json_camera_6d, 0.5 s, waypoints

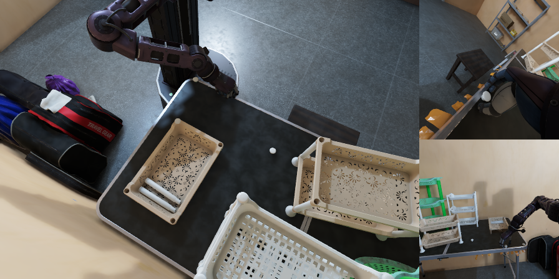R 60 -174 905, 3 40 91, 97 21 -13, 34, tips 13 16 104, 20 63 105, 5 62 105, -8 34 56, -18 33 50. Camera 1475, 1 -39 -92
{"arm": {"position": [0.060, -0.174, 0.905], "rotation": [0.241, -0.892, 0.383, 0.970, 0.208, -0.126], "gripper": 0.034, "thumb": [0.013, 0.016, 0.104], "index": [0.020, 0.063, 0.105], "middle": [0.005, 0.062, 0.105], "ring": [-0.008, 0.034, 0.056], "little": [-0.018, 0.033, 0.050]}}

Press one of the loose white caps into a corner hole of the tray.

{"arm": {"position": [0.059, -0.176, 0.902], "rotation": [0.241, -0.891, 0.384, 0.970, 0.208, -0.128], "gripper": 0.034, "thumb": [0.013, 0.016, 0.104], "index": [0.020, 0.063, 0.105], "middle": [0.005, 0.062, 0.105], "ring": [-0.008, 0.034, 0.056], "little": [-0.018, 0.033, 0.051]}}
